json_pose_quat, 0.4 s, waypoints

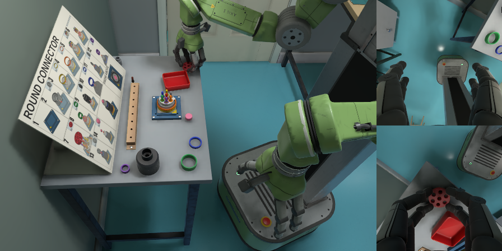R 320 -383 16, 0 0 -100, -37 93 0, 25, tips 19 -20 146, 18 21 146, -18 21 146, -18 -21 146. L 403 201 176, 0 0 -100, 0 -100 0, 126, tips 18 74 147, 18 -74 147, -18 -74 147, -18 74 147. Base. Camera 667 343 749, -26 -52 -81, -92 40 4
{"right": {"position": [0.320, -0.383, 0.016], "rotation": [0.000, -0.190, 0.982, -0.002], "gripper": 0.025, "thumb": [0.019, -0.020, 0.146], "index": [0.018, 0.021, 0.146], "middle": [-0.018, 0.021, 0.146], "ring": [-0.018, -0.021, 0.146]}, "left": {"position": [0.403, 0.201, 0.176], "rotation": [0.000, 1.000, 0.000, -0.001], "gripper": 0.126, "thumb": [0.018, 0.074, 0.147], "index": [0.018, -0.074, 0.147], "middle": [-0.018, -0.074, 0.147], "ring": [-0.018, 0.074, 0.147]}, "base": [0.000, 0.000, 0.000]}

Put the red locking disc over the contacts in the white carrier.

{"right": {"position": [0.323, -0.380, 0.040], "gripper": 0.006, "thumb": [0.019, -0.015, 0.144], "index": [0.018, 0.012, 0.144], "middle": [-0.018, 0.014, 0.144], "ring": [-0.018, -0.013, 0.144]}, "left": {"position": [0.404, 0.201, 0.176]}}
